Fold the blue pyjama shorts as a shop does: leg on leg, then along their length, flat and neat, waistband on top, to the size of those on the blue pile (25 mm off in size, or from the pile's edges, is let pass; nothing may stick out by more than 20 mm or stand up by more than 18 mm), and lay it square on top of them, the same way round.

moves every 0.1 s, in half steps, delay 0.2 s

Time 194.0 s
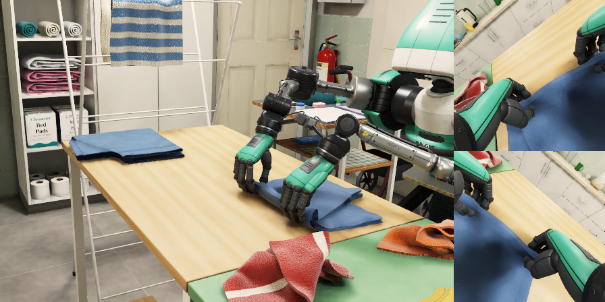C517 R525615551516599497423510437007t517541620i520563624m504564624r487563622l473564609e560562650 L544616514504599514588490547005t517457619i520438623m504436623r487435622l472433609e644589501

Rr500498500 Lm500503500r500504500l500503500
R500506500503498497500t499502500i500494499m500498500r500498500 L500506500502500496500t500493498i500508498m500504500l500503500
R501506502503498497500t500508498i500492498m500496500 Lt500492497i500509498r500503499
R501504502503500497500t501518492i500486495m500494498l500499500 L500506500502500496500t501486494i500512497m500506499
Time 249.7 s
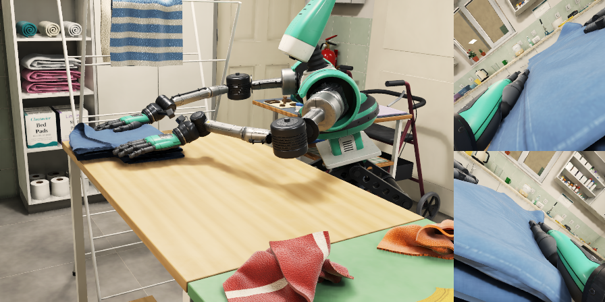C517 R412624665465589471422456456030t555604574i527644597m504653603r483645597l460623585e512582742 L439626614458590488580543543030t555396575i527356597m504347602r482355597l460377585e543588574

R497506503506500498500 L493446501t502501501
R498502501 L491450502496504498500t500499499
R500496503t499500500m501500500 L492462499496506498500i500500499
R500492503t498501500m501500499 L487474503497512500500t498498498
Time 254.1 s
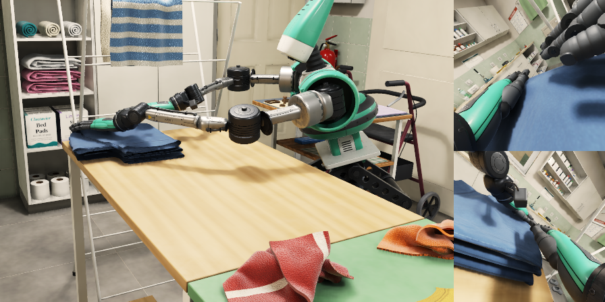C517 R432612673455588486416453474028t555604574i526641600m504653602r483645597l460623585e514577762 L397621647464592518584540464030t555396574i527356596m504347602r482355597l460377585e515587606

hold
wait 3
L500504500
L500510500
L503512500
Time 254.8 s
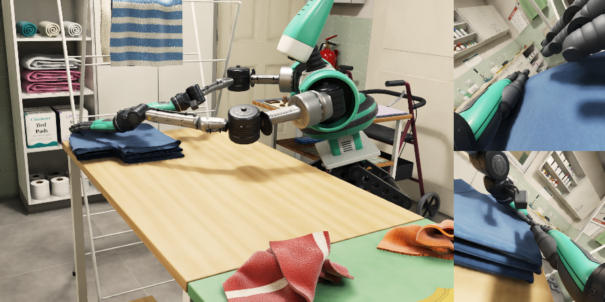C517 R432613673455588486416453474028t555604574i526641600m504653602r483645597l460623585e514577762 L397622647464592518584540464030t555396574i527356596m504347602r482355597l460377585e515587606

L503512500
L503514500
L501514502
L500516500t501500501
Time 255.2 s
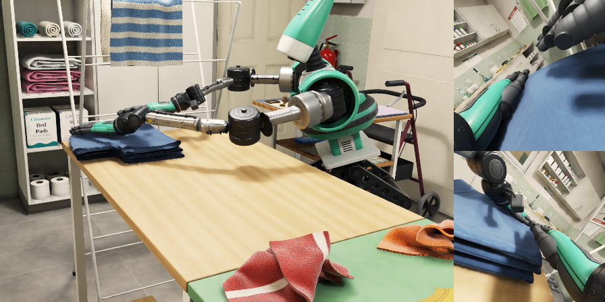C517 R432612673455588486416453474028t555604574i526641600m504653602r483645597l460623585e514577762 L397624647464591519584540464029t555396574i527356596m504346602r482355597l460377585e515588606

L500516500
L500516500
L500516500t501501501r501500501
L500518500499500498500t498500502
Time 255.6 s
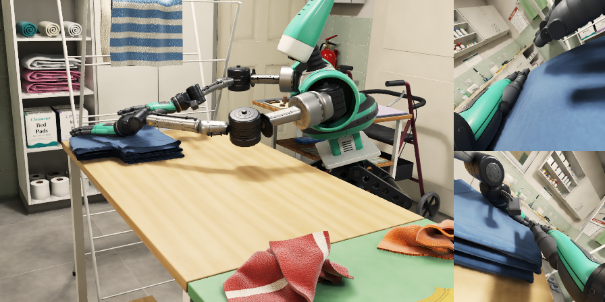C517 R432612673455588486416453474029t555604574i526641600m504653602r483645597l460623585e514577762 L398625647464591519584541465029t557396573i527356596m504346601r482355597l460377585e515589606

L500520500
L500522500t500501502m500501501
L500524500t500501503l500501501
Lr500501501
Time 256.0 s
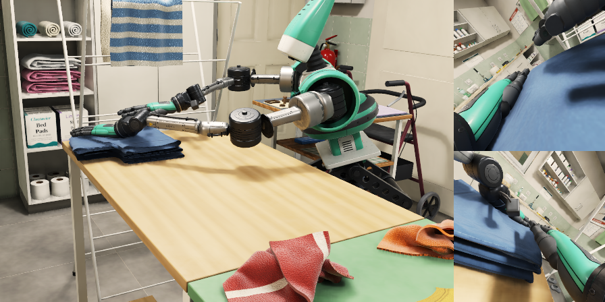C517 R432612673455588486416453474029t555604574i526641600m504653602r483645597l460623585e514578762 L398626647463591520584542465029t556395573i527356596m504347602r483355597l460377584e516590606

L500524500t501502503
L499526498i500501501
hold
Lt500502503
hold
L500526500m500499500
hold
Li500500499l500501502
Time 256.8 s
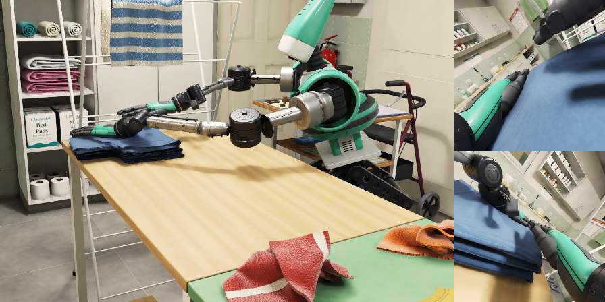C517 R432612673455588486416453474029t555604574i526641600m504653602r483645597l460623585e514578762 L398626647463591520584542465028t555396574i527357597m504347602r483355597l460377585e516590607

hold
Lt502503503m500502502
Li500499500l500501500
L500522500t503503503i500500501l500500499
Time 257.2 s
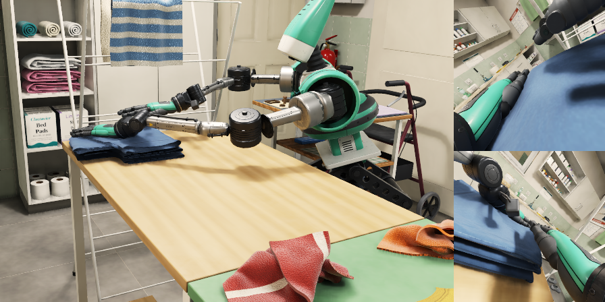C517 R432612673455588486416453474029t555604574i526641600m504653602r483645597l460623585e514578762 L398626647463591520584542465029t554396574i527357597m505345601r483355597l460377585e516590606

L500510500i500500501m499500500r499501501
L500496500t503502502l500500499
L500482500l500500499
L500470500496500498500t502501500l499499498
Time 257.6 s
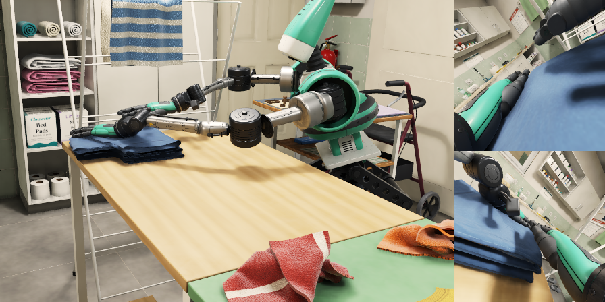C517 R432612673455588486416453474029t555604574i526641600m504653602r483645597l460623585e514578762 L398625647464591519584541465030t556397576i527357597m504347602r482355598l461378586e516589606

L500462500m501500500r501500499l499498497
L503458500t499499498r501499499
L510462496t498498498l500498497
L516464491500498500500
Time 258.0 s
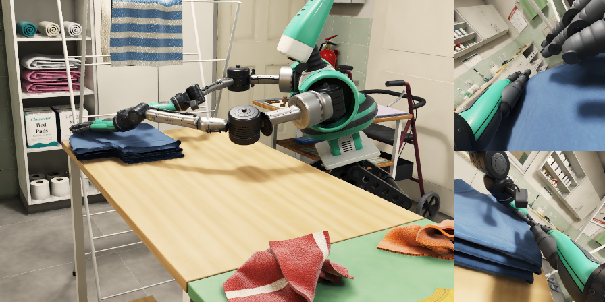C517 R432612673455588486416453474029t555604574i526642600m504653602r483645597l460623585e514577762 L397619647465592518585540464031t558398576i527357597m504347602r482356598l460379588e515586606

L521468487501496502500
L527472485
L527476485500498500500
L524480487500498500500
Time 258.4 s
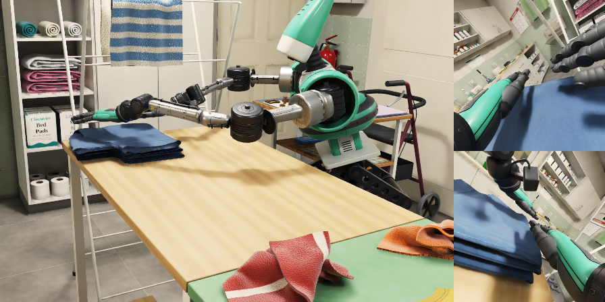C517 R432612673455588486416453474029t555604574i526642600m504653602r483645597l460623585e514577762 L401612645463591517585540466029t556396574i527357597m505347602r483355597l461379588e518584599

L513490494
hold
L500502500500500500500
hold
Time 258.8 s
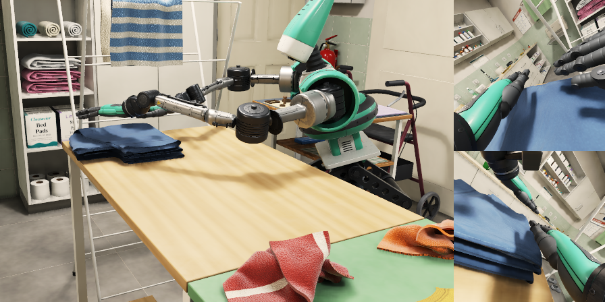C517 R432612673455588486416453474029t555604574i526642599m504653602r483645597l460623585e514577762 L405608643463591517585541467029t556396574i527357597m505347602r483355597l461379588e520583595

hold
R509490492500504500500 L518488487500496500500e514488477
R518482484499508498500 L534478473498494501500
R524476479500512500500 L544468462500492503500
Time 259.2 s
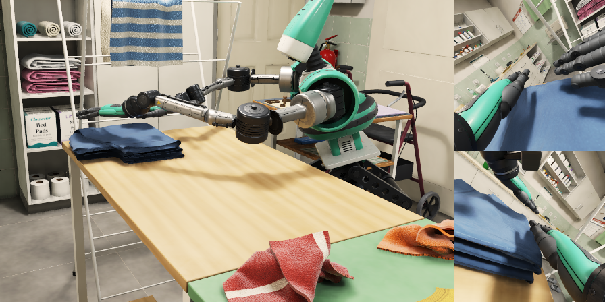C517 R432612673455588487415453475029t555604574i526642599m504653602r483645597l460623585e513577762 L405608643463591517585541467029t556396574i527357597m505347602r483355597l461379588e522582593

R524474479500512500500 L547470459500492503500
R526472478500512500500 L550470459500492503500
R528474478500514500500e496480471 L551470458500492500500
R530474477500514500500 L554470455500490500500
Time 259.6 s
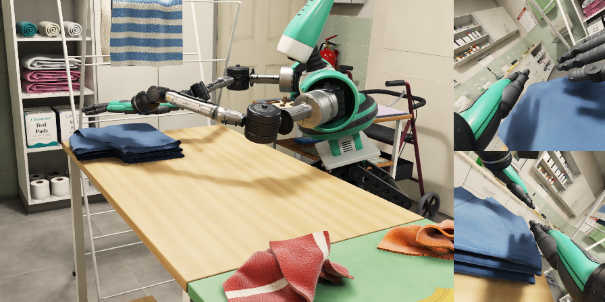C517 R437607669454588490414453482029t555604574i526642599m504653602r483645597l460623585e513575757 L414602635460590514586543472029t556396574i527357597m505347602r483355597l461379588e530580583

R530474477500514500500 L557470453498490501500
R531474475500512500500 L559476452498490501500
R533474474502508499500 L560478450498490501500
R534474475500506500500 L563478448500490500500
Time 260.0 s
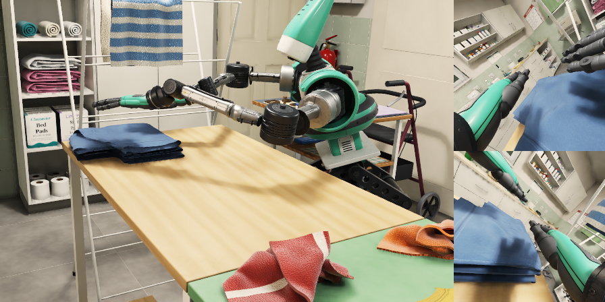C517 R443602664454588494412453491029t555604574i526642599m504653602r483645597l460623585e512572751 L425596625458590511587544478029t556396574i527357597m505347602r483355597l461379588e542578574

R538476477500504500500 L566478448501488502500
R540478479500504500500 L566480448501488502500
R540476481500504500500e501482480 L566480448500490500500
R544476483500504500500e503480482 L567482449499490498500
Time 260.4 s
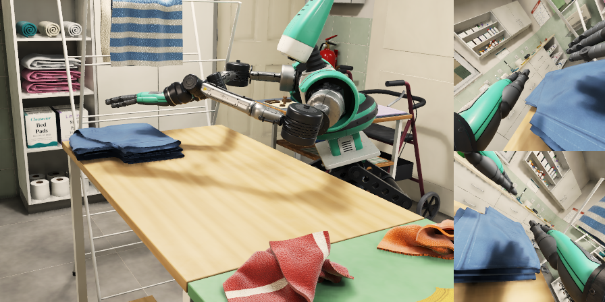C517 R451597659454588496412453494029t555604574i526642599m504653602r483645597l460623585e512570746 L438591613455589507588545486029t556396574i527357597m505347602r483355597l461379588e557576566

R545478485e502484485 L570482449500488500500
R545480487502504499500i501502497e502488485 L569482451500488500500
R546480489502504499500e502486485 L567484452500490500500
R546480489500504500500 L566486453500490500500
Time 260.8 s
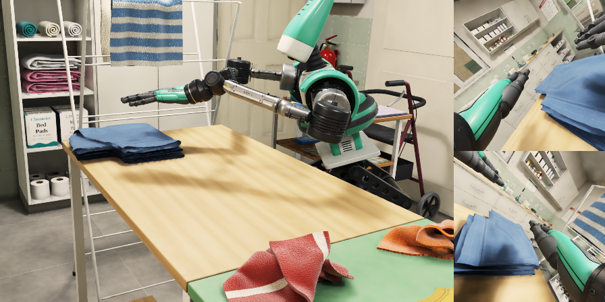C517 R460592655453588498412453497029t555604574i526642599m504653602r483645597l460623585e512566743 L453587602454589503589546493029t556396574i527357597m505347602r483355597l461379588e574572563

R547482490 L566488453500490500500e578492504
R546484492500504500500e504480486 L564490455500490500500
R543486494e508462488 L562492459502492499500
R541486496e511454488 L559494461500492500500
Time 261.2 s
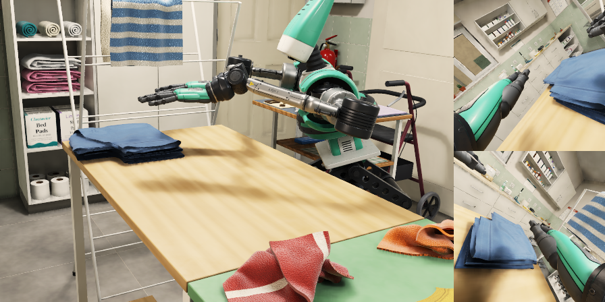C517 R470589653453588499412453499029t555604574i527641600m504653602r483645597l460623585e513563740 L467584592453588500588547500029t556396574i527357597m505347602r483355597l461379588e591570563

R541488496500502500500e511458491 L555494463500492500500
R539490496e512458487 L552496465500492500500
R533490495500502497500e514458488 L546498468500492500500
R520494499 L528498481
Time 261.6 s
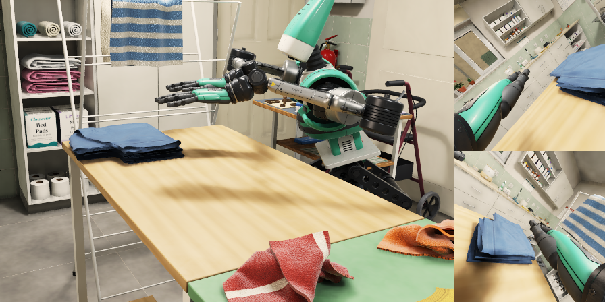C517 R478586652453588500412453501029t555604574i527641600m504653602r483645597l460623585e515554737 L479583583453588497588547505029t556396574i527357597m505347602r483355597l461379588e606569567

R508498501500502500500 L510500494
hold
hold
L500498500
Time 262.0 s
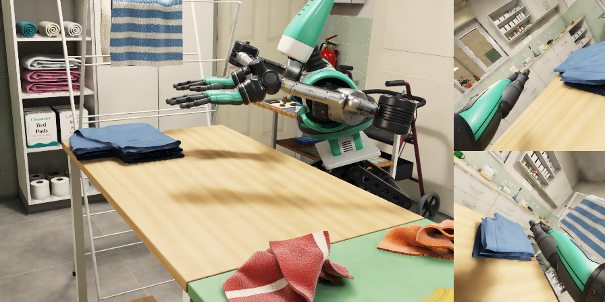C517 R482585652453588501412453502029t555604574i527641600m504653602r483645597l460623585e516551736 L484583580453588496588547508029t556396574i527357597m505347602r483355597l461379588e610569569

Lt511508504i499505505m500502502r500501501
Lt523533520i497516515m500510509r501506506l500498498
Lt514562538i496525521m499525518r502517514l503502502
Lt480585545i496531521m499536518r504526519l506507508
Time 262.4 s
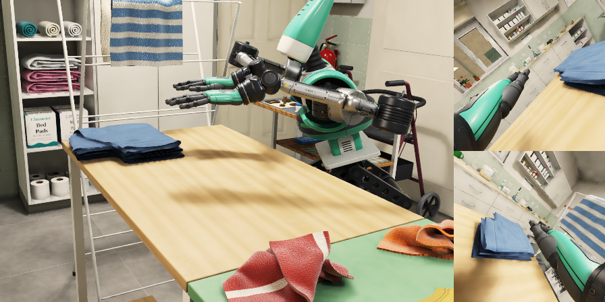C517 R482585652453588501412453502029t555604574i527641600m504653602r483645597l460623585e516551736 L484583580453588496588547508031t561400577i526360600m505348604r483355598l461379588e610569569

Lt441586531m500534513r504529517l509515513
Lt449557513m500522506l507511510
Lt466530499i499503501m500510502r501512505l504506505
Lt488511497l502505503
